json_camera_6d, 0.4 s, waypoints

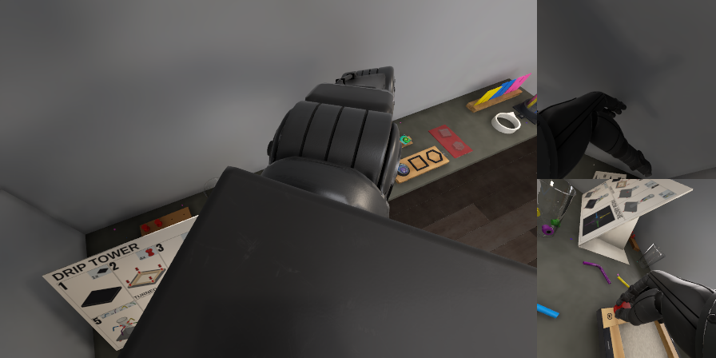R 134 165 777, -9 49 87, -96 -28 6, 3, tips 14 31 105, 21 47 107, 5 46 105, -9 36 47, -18 35 43. L -409 49 147, -56 -11 82, 54 -80 26, 81, tips 13 10 103, 18 -89 104, 3 -90 105, -11 -90 102, -24 -88 86. Base. Head -69 59. Camera 813, 0 -51 -86
{"right": {"position": [0.134, 0.165, 0.777], "rotation": [-0.270, 0.826, -0.495, -0.959, -0.276, 0.062], "gripper": 0.003, "thumb": [0.014, 0.031, 0.105], "index": [0.021, 0.047, 0.107], "middle": [0.005, 0.046, 0.105], "ring": [-0.009, 0.036, 0.047], "little": [-0.018, 0.035, 0.043]}, "left": {"position": [-0.409, 0.049, 0.147], "rotation": [-0.627, -0.585, -0.514, 0.536, -0.803, 0.260], "gripper": 0.081, "thumb": [0.013, 0.010, 0.103], "index": [0.018, -0.089, 0.104], "middle": [0.003, -0.090, 0.105], "ring": [-0.011, -0.090, 0.102], "little": [-0.024, -0.088, 0.086]}, "base": [0.000, 0.000, 0.000], "head": [-1.198, 1.031]}

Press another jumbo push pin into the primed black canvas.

{"right": {"position": [0.134, 0.169, 0.785], "rotation": [-0.270, 0.827, -0.493, -0.959, -0.274, 0.065], "gripper": 0.000, "thumb": [0.015, 0.044, 0.100], "index": [0.019, 0.037, 0.103], "middle": [0.006, 0.043, 0.103], "ring": [-0.009, 0.035, 0.047], "little": [-0.018, 0.035, 0.042]}, "left": {"position": [-0.409, 0.049, 0.148], "rotation": [-0.627, -0.586, -0.514, 0.536, -0.803, 0.261], "gripper": 0.081, "thumb": [0.013, 0.010, 0.103], "index": [0.018, -0.089, 0.104], "middle": [0.003, -0.089, 0.105], "ring": [-0.011, -0.090, 0.102], "little": [-0.024, -0.088, 0.086]}, "base": [0.000, 0.000, 0.000], "head": [-1.196, 1.031]}
